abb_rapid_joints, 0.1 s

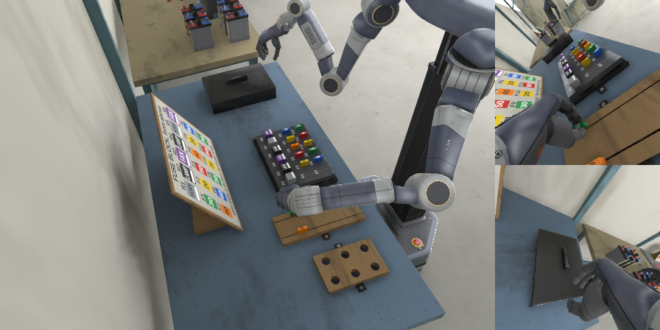R joints 19 27 29 117 -3 -105 -17, 384 -450 167, 0 1 -100, 83 -56 0, 30, tips 15 25 124, 21 69 125, 4 69 125, -12 70 122, -28 72 109. L joints 40 56 -64 59 85 -85 -81, 534 203 48, 0 0 -100, 0 100 0, 4, tips 15 -38 124, 23 -56 126, 7 -57 125, -10 -40 60, -21 -40 54. Torso joints 589. Base. Camera 785 795 993, -13 -65 -75, -95 29 -8
T_ROB_R: MoveAbsJ [18.8,26.8,29.1,117.3,-3.4,-105.0,-17.0], vmax, fine, tool0;
T_ROB_R: g_MoveTo 29.9;
T_ROB_R: Set_thumb [14.9,24.5,124.3];
T_ROB_R: Set_index [21.0,69.4,125.3];
T_ROB_R: Set_middle [4.1,69.5,125.2];
T_ROB_R: Set_ring [-12.4,70.1,121.7];
T_ROB_R: Set_little [-27.8,72.1,109.1];
T_ROB_L: MoveAbsJ [40.3,56.1,-63.9,58.6,84.7,-85.1,-81.5], vmax, fine, tool0;
T_ROB_L: g_MoveTo 3.6;
T_ROB_L: Set_thumb [14.9,-37.9,124.4];
T_ROB_L: Set_index [23.3,-56.0,126.0];
T_ROB_L: Set_middle [6.9,-57.0,124.9];
T_ROB_L: Set_ring [-9.7,-39.8,60.1];
T_ROB_L: Set_little [-21.2,-39.5,54.3];
Set_torso [589.2];
Set_base [0.0,0.0,0.0];

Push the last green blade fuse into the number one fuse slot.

T_ROB_R: g_MoveTo 30.3;
T_ROB_R: Set_thumb [15.0,24.2,124.4];
T_ROB_R: Set_index [20.9,69.6,125.6];
T_ROB_R: Set_middle [4.1,69.9,125.3];
T_ROB_R: Set_little [-27.8,72.0,109.1];
T_ROB_L: MoveAbsJ [41.4,59.1,-63.7,62.5,86.9,-87.5,-77.0], vmax, fine, tool0;
T_ROB_L: g_MoveTo 0.0;
T_ROB_L: Set_thumb [17.9,-60.2,115.2];
T_ROB_L: Set_index [20.8,-43.0,121.0];
T_ROB_L: Set_middle [6.0,-48.1,120.5];
T_ROB_L: Set_ring [-9.7,-39.9,58.7];
T_ROB_L: Set_little [-21.0,-40.2,52.6];
Set_base [-0.1,0.0,0.0];
